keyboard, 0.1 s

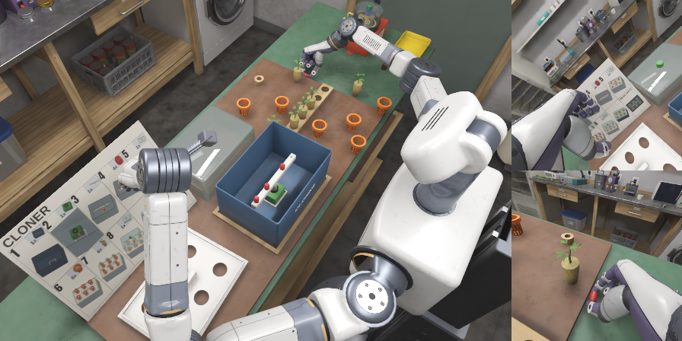R 187 1007 1147, -24 88 -40, -86 0 51, 7, tips 16 29 125, 16 58 126, 7 44 73, -10 40 65, -21 39 58. L -206 684 426, 0 100 0, 71 0 -71, 59, tips 15 -10 124, 21 -85 126, 4 -84 125, -12 -85 122, -27 -87 109. Base. Camera 1022, 0 82 57, 100 1 0

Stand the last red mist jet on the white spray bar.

R> r8 w5 i2 q1 l1 x7 middle 0 0 -1 ring 0 0 -1
